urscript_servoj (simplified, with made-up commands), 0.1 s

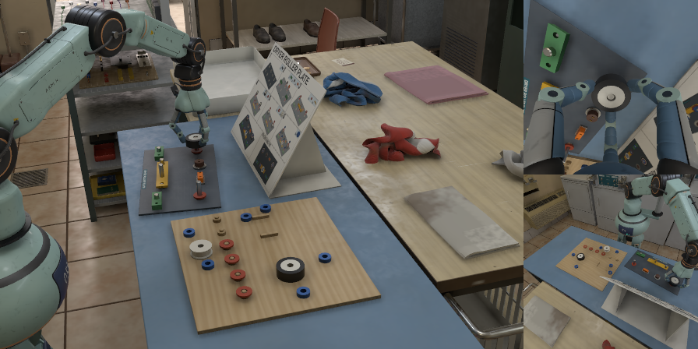R joints -45 60 56 -3 60 53, 469 474 916, -1 1 -100, 99 -12 -1, 51, tips 0 -33 146, 30 18 146, -29 16 146. Torso joints 321. Base. Camera 260 -1212 1685, 20 86 -47, 97 -25 -4
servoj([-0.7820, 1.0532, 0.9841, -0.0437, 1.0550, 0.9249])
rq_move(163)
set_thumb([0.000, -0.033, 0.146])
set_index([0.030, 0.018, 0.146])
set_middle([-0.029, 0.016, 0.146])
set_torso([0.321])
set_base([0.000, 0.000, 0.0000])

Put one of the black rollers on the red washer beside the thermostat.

servoj([-0.7816, 1.0613, 0.9845, -0.0438, 1.0461, 0.9249])
rq_move(190)
set_thumb([0.000, -0.016, 0.140])
set_index([0.009, 0.005, 0.137])
set_middle([-0.008, 0.003, 0.137])
set_base([0.000, 0.000, 0.0002])
